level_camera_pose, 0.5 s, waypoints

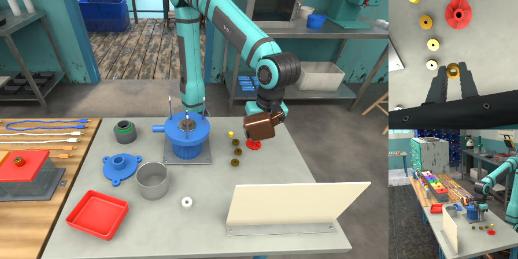R 214 467 498, -1 100 0, 100 1 4, 19. Camera 582, 1 66 75, 100 -2 0
R554617375499600500600501504019

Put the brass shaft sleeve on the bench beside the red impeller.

R561640373500600500600500504011
